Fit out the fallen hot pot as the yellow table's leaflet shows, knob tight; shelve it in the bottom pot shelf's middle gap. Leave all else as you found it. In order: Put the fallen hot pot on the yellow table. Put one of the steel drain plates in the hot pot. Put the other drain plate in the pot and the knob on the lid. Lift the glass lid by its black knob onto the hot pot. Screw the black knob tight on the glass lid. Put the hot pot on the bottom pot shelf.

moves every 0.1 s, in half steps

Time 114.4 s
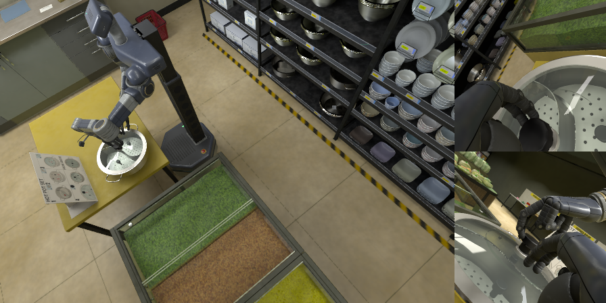C561 R285811469493581442490441420052t516514623i524581625m506581626r490540566l479539559e272794595 L280804437500600500400500510037t515479624i524427625m506427625r490457556l478458551e317727414

Le504514499
L502500501500500500500e509528496
Lt501481495i499510498m500509497e506532499
Rt499490500e504498501 L500500502500496500500t500494499i500503499m500503499
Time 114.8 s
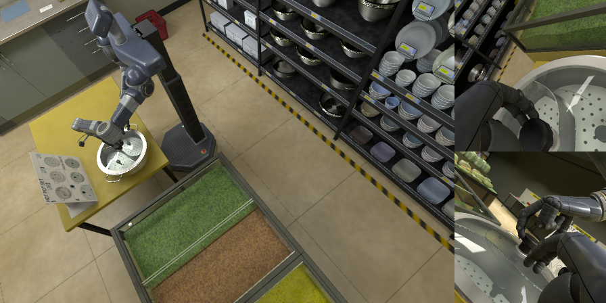C561 R285811469493581442490441420052t516514623i524581625m506581626r490540566l479539559e272794595 L281804437500600500400500509038t515480624i524427625m506427625r490457556l478458551e319731413

L502500501500492500500t500501500i500499500m500499500e498496500
Rt499491500 L500498502500490500500t500502500i500497500m500498500e498494500
L500498500500480500500t500502500i500496500m500496500e502504500
Rt500491501 L502500500500444500500t500504500i500496500m500496500
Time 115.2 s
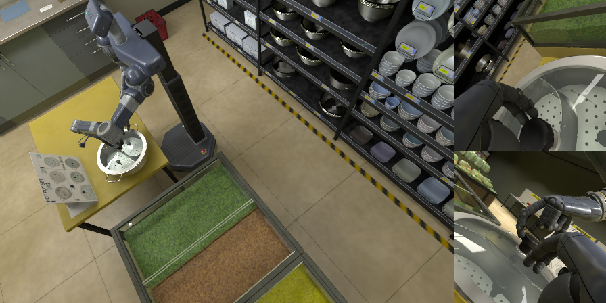C561 R285812469493581442490441420052t516514623i524581625m506581626r490540566l479539559e272794595 L280804437500600500400500495044t515483624i525424625m506423625r490457556l478458551e319732413

Rt500492501 L502500500500410502500t500506500i499494500m500495500r500501502l500501501e535522485
L502500500500396500500i499496500r500502506l501502505
L502498500500396500500t500502500r500502504l500502504e565522480
Rt499491501 L502500500500396500500r500501507l501501506e571514480
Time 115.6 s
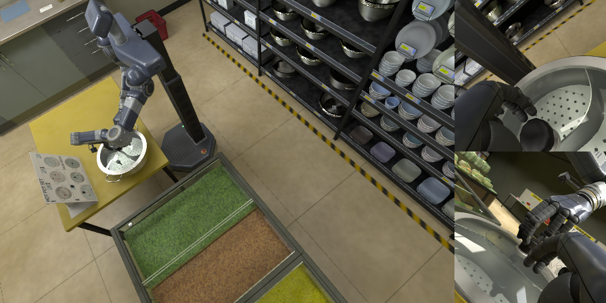C561 R285812468493581442490441420051t516515623i524581625m506581626r490540566l479539559e272795595 L281804436500600500433500426053t515488624i524419625m506419625r490459560l478460555e330737409

L502500501500394500500r500501505
Rt499490501 L500500502500394500500r500501505l501500504e598520488
L502500500500396500500r500500502
L502500500500396500500r500500501e605510501
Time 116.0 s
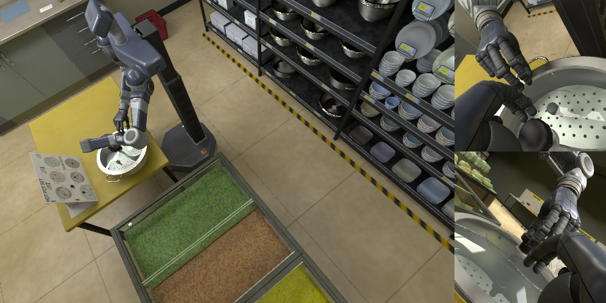C561 R285811468493581442490441420050t516516624i524581625m506581626r490540566l479539559e272794595 L281804436500600500507500400053t515487624i524419625m506419625r490460566l479461559e350741406

Rt499489500 L500498502500396500500
Rt499488500 L500498502500396500500e602492512
L500500502500398500500
L500498502500410502500e565468513
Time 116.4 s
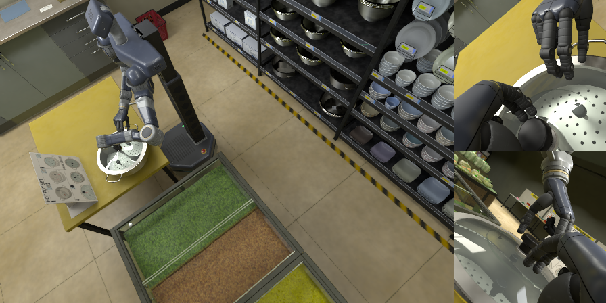C561 R285812468493581442490441420051t515516624i524581625m506581626r490540566l479539559e272795595 L281804436501600500574500433053t515487624i524419625m506419625r490460566l479461559e371739409

Rt499487501 L500498502498424500500
L500500502500430500500
L500500502500438500500e500440498
Rt500486500 L501500504500444500500
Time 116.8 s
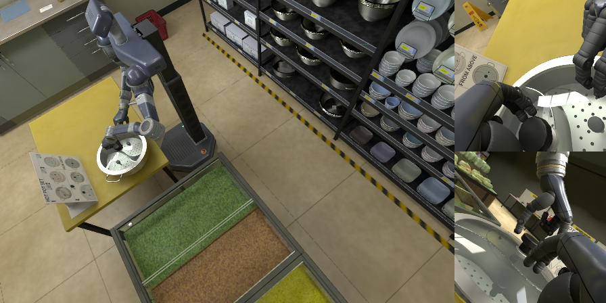C561 R285811468493581442490441420051t515515624i524581625m506581626r490540566l479539559e272794595 L281804436501600500596499472053t515487624i524419625m506419625r490460566l479461559e376728409

L501500504500448500500
L501500504500444502500
Rt499485500 L500498500500430500500e508586508
L498498499500418500500
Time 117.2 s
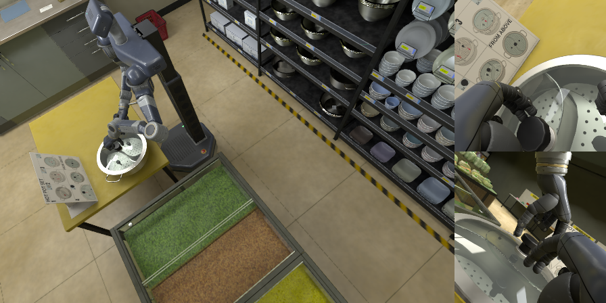C561 R285811468493581442490441420051t515515624i524581625m506581626r490540566l479539559e272794595 L281804437501600501597499524053t515487624i524419625m506419625r490460566l479461559e378736411

L498498499498406500500
Rt500484499 L498498499498398500500e414602509
L498498500498394500500
L500498500500394498500e375580521
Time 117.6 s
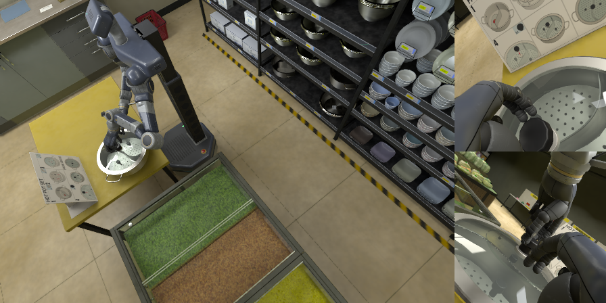C561 R285811468493581442490441420052t515514624i524581625m506581626r490540566l479539559e272795595 L280804436499600501553500585053t515487624i524419625m506419625r490460566l479461559e362759413

L502500501499424496500
L503502503497468497500
hold
Rt499485500
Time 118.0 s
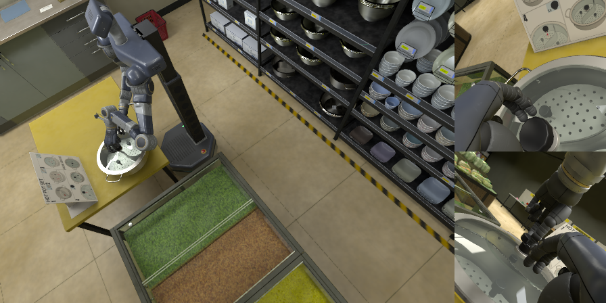C561 R285811468493581441490441420052t516514624i524581625m506581626r490540566l479539559e272795595 L281804437500600500531500595053t515487624i524419625m506419625r490460566l479461559e350766415

Rt500486500 Lt500498500i500502500m500502500
Lt500490500i500510500m500510500
Rt501487500 Lt500488500i500512500m500512500
Lt500499500i500501500m500501500
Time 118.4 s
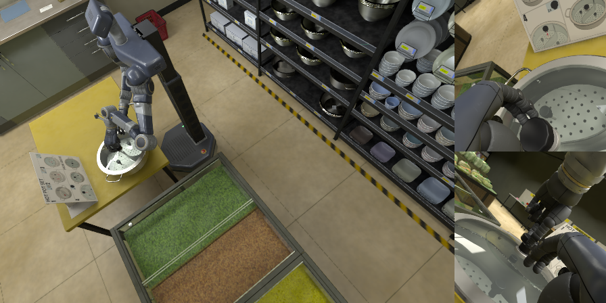C561 R285811468493581442490441420052t516514624i524581625m506581626r490540566l479539559e272795595 L281804436500600500532500595040t514481625i524426626m506426626r490460566l479461559e350766415

Lt501495499i499501500m500501499r500500499l500500499
Rt501488500 Lt502483496i499506498m500506497r500500497l500500497
Lt502474493i499512497m500512496
L500498500500532500500t502477494i499512497r500500497l501499497
L500498500500576500500t502475493i499515497m499514496r500500497l501499498e589444476
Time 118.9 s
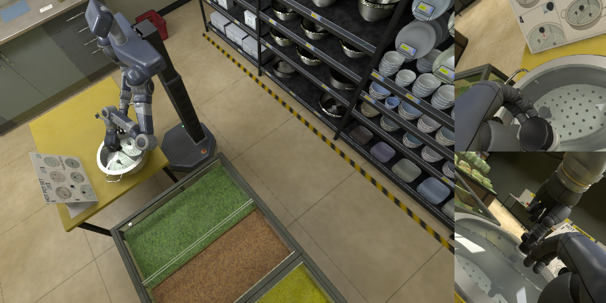C561 R285811468493581442490441420051t516515623i524581625m506581626r490540566l479539559e272795595 L280804437501600500541500591038t515479624i524425625m506426625r490460563l479460556e353764415

L502498500500602502500l501499498
L502500501502608501500r500500497l500500498e613408490
Rt501488500 L503500503502602500500l500500498
L501500504500592500500r500499497l500500498e543388489
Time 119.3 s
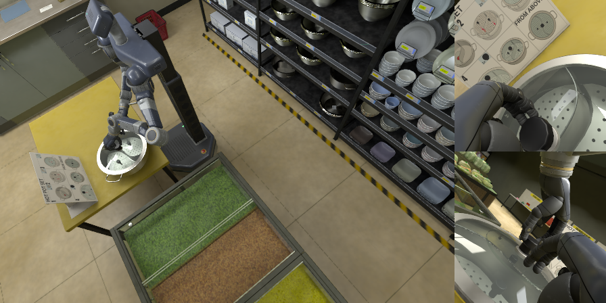C561 R285811468493581442490441420052t517514623i524581625m506581626r490540566l479539559e272795595 L281804436501600500589499545038t515479624i524426625m506426625r490460560l479460554e375745411

Rt500489500 L501500504500584502500
Rt500490500 L500500502502568501500r500499498l500499498
L500500502502554501500
Rt499491500 L500498500500548500500e481460497
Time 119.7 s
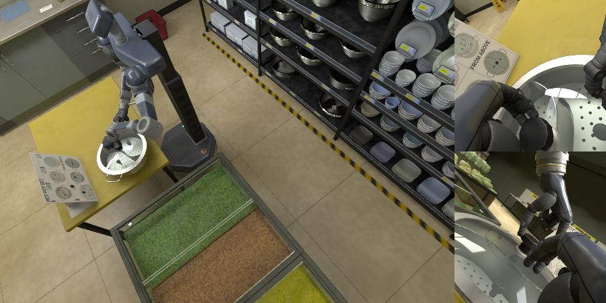C561 R285811469493581442490441420052t518514623i524581625m506581626r490540566l479539559e272795595 L281804437500600500599500485037t514479624i524426625m506427625r490459557l478459552e374722409

L500498500500548500500r500499499e502526500
Rt498492500e504500501 L498500500500558500500e517590504
L500500502500570502500e506616507
Rt498492500 L500498502500580502500r499499499
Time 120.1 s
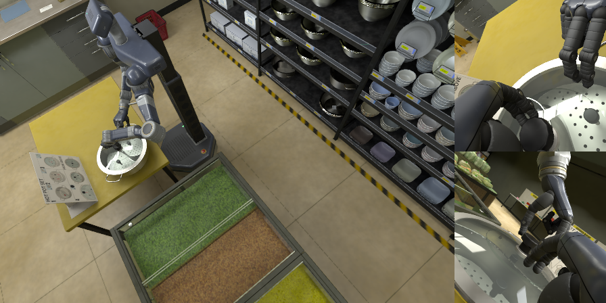C561 R285812468493581442490441420052t518514623i524581625m506581626r490540566l479539559e272795595 L281804436500600500587500451037t515479624i524426625m506427625r490458556l478458551e375736410

Rt498493501 L500500502500592500500
L501500504500602500500
Rt498494501 L501498504500608500500e400504486
L501500504500610500500
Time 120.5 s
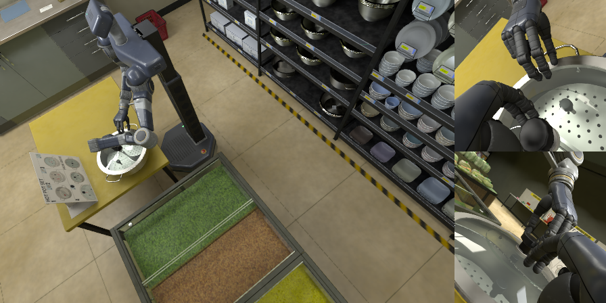C561 R285812468493581442490441420051t518515623i524581625m506581626r490540566l479539559e272795595 L281804436500600500525500403037t515479624i524427625m506427625r489457556l478458551e359743407

L501500504498608500500e390478497
Rt497493501 L503498503498608500500e389464503
L502498501498608500500
Rt498492501 L502500501500608500500e410480518
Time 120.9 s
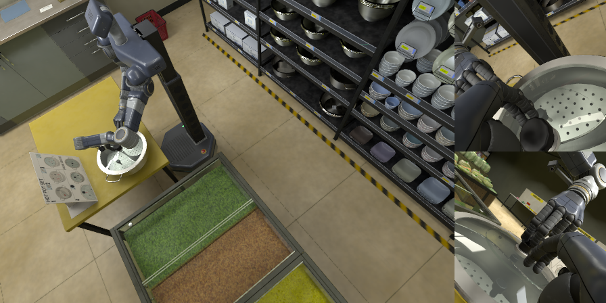C561 R285812468493581442490441420050t516516623i524581625m506581626r490540566l479539559e272795595 L280804436499600500446500416038t515479624i524427625m506427625r489457556l478458551e336738408

Rt498491501 L502498501500608498500
Rt498491501 L502498501498608499500e421456524
Rt498490501 L502500501498608500500e435446522
Rt498490501 L500498500498602500500
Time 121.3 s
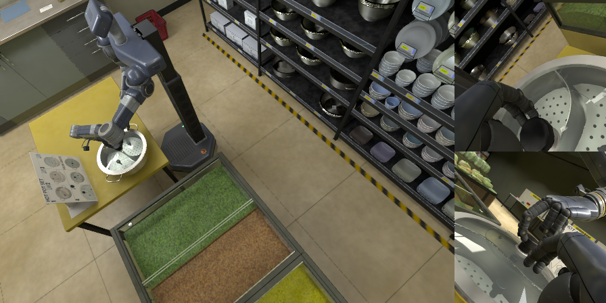C561 R285812468493581442490441420050t516516623i524581625m506581626r490540566l479539559e272794595 L281804437500600500402500481037t515479624i524427625m506427625r489457556l478458551e320730412

Rt498489501 L500498500500564500500
hold
Rt498488500
Rt498487500
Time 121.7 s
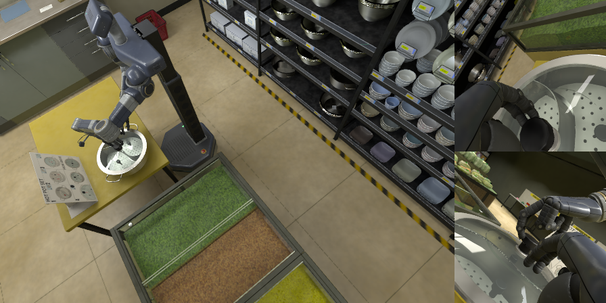C561 R285812468493581442490441420050t515516624i524581625m506581626r490540566l479539559e272794595 L280804437500600501400500510038t515479624i524427625m506427625r489457556l478458551e318728413

Lt500474493m501512497r500499500
Rt498486500 Le500506500
Le509524496
Rt498485500e502500500 Lt501479495i498511498m500510497e510536498
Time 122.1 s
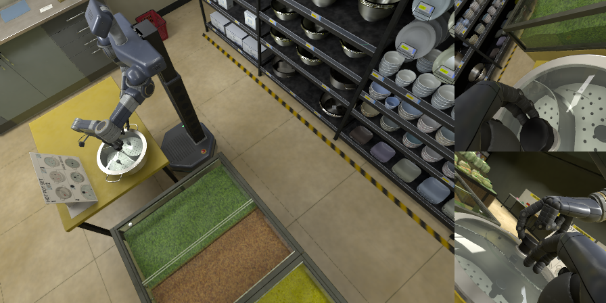C561 R285811468493581441490441420050t515516624i524581625m506581626r490540566l479539559e272795595 L280804437500600501400500509038t514479624i525427625m507427625r490457556l478458551e318731413

R498512500 L502498500498498500500t501492499i499504500m500504499
R498514500 L502500500498494500500t501501500i500499500m499500500e500496500
Rt498485500 L502500501500490500500t501502500i500498500m500498500e496490501
L500500502500484500500t501502500i500496500m500496500e496486501
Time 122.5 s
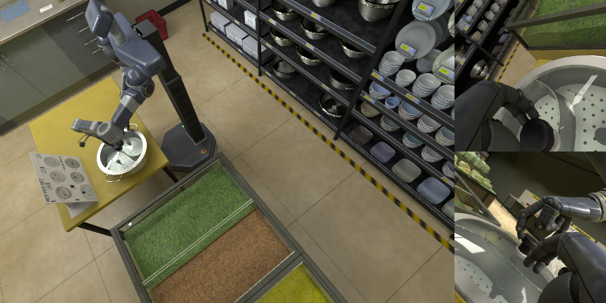C561 R285811468493581441490441420050t515516624i524581625m506581626r490540566l479539559e273795595 L281804437500600500400500505042t514482624i524426625m507426626r490457556l478458551e319732413

Rt499484500 L500500500500452500500t501503500i500495500m500495500e507490496
Rt499484500 L502500500500416500500t501506500i500494500m500494500r500500503l500500502e532502486
Rt499483500 L502500500500398500500t501505500i500497500r500502506l500501503
L500498502500396500500r500501504l501503504e563522478
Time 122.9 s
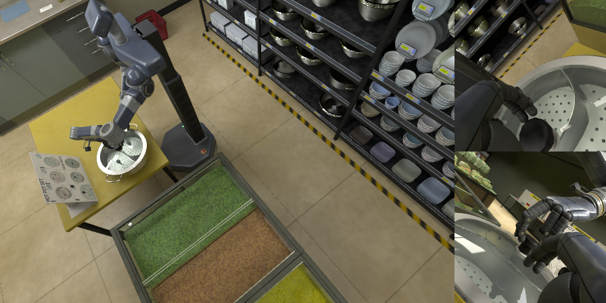C561 R285811468493581441490441420050t515516624i524581625m506581626r490540566l479539559e272795595 L281804437500600500412500452053t515487624i524420625m507419626r490457559l478459553e325733410

Rt499482500 L500498500500396502500i499500500r500502505l501502505
L502500501500396502500t500499500r500502503l500500503e588518480
Rt499482499 L502500501500394500500t500499500r500502503l500500503e595512485
Rt499482499 L500498502500394500500r500500502e598508490
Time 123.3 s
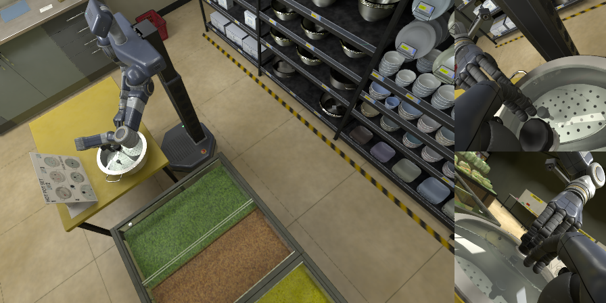C561 R285811468493581441490441420051t515515624i524581625m506581626r490540566l479539559e273794595 L281804436500600500473500404053t515487624i523420625m507419626r490460564l478460557e343736406

Rt499482499 L500498502500396500500r500500502
Rt500482500 L502498501500396500500l501500501e602498503
L502498501500396502500
R497516503t501483500 L500500500500396502500e588476513
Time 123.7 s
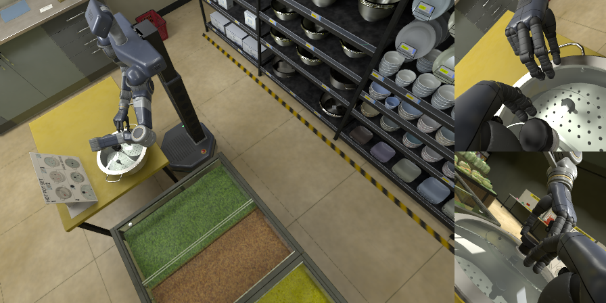C561 R285811468493581441490441420052t514514624i524581625m506581626r490540566l479539559e272795595 L281804436500600500550500413053t515487624i523420625m507419626r490460566l479461559e365736407

L500500502500408500500
Rt501483499 L500498502500424500500e532444506
L499500502500432500500
Rt502483499 L499500502500442500500
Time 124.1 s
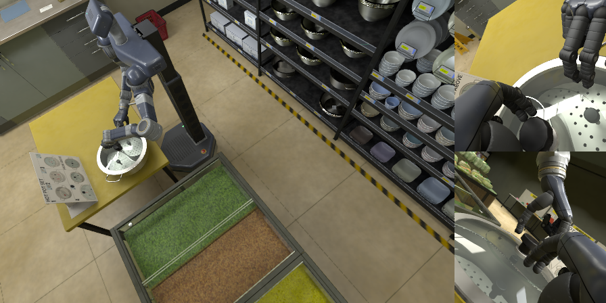C561 R285811468493581441490441420051t515515623i524581625m506581626r490540566l479539559e272795595 L281805436501600500591499459053t515487624i523420625m507419626r490460566l479461559e373724409

Rt502484500 L499498504500456502500e469418501
Rt502485500 L501498504500462502500
L501498504500464500500
Rt501486500 L500500502502464500500e518538498
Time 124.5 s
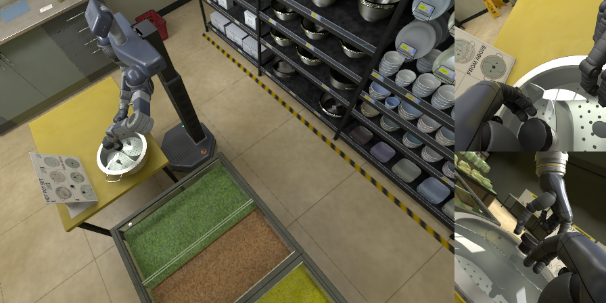C561 R285812468493581441490441420051t516515623i524581625m506581626r490540566l479539559e272795595 L281804437500600500599500488053t515487624i523420625m507419626r490460566l479461559e369714409

L502500500500460500500
Rt501487499 L502500500500438498500
L500498500500414500500e501630504
L498496499498402500500
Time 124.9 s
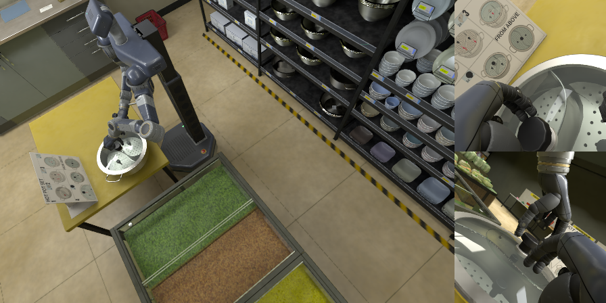C561 R285812468493581442490441420051t515515622i524581625m506581626r490540566l479539559e272795595 L281805437501600501594499533053t515487624i523420625m507419626r490460566l479461559e374735409

Rt502488500 L498498499498396500500
Rt502489501 L498500500498394500500e388596507
L500500502498396499500
Rt502489501 L503500503500430498500
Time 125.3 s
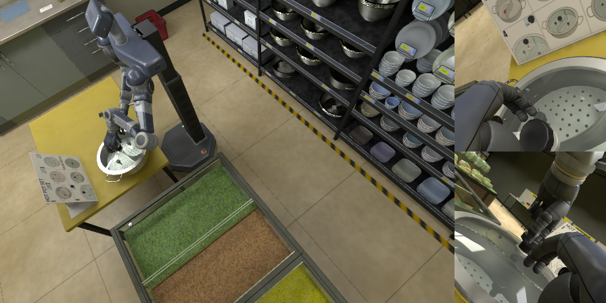C561 R285812468493581442490441420051t516515621i524581625m506581626r490540566l479539559e272795595 L280804436499600501552500586053t515487624i523420625m507419626r490460566l479461559e354757411

L503500503500472498500
hold
Rt501489500 L502500501500500498500
hold
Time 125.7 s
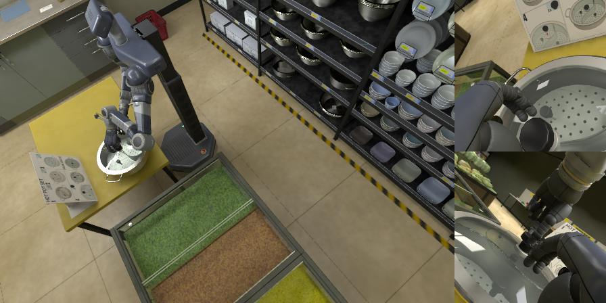C561 R285812468493581442490441420050t516516621i524581625m506581626r490540566l479539559e272795595 L281804436500600500531500595053t515487624i523420625m507419626r490460566l479461559e349760412

Lt500497500i500502500m500503500
Lt500489500i500511500m500511500
Rt501490501 Lt500488500i500512500m500512500
Lt500489500i500511500m500511500
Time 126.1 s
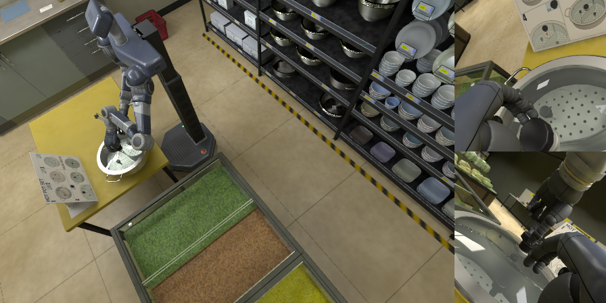C561 R285812468493581442490441420051t517516621i524581625m506581626r490540566l479539559e272795595 L281804436500600500532500595042t515482624i523425625m507425626r490460566l479461559e349760412

Lt501491498i500503499m499504498r500500499
Lt502476493i499509497m499510495r500500497l500500498
Lt504463487i498516495m499516493
Rt502491501 Li498517495r500500497l501500497e504516509
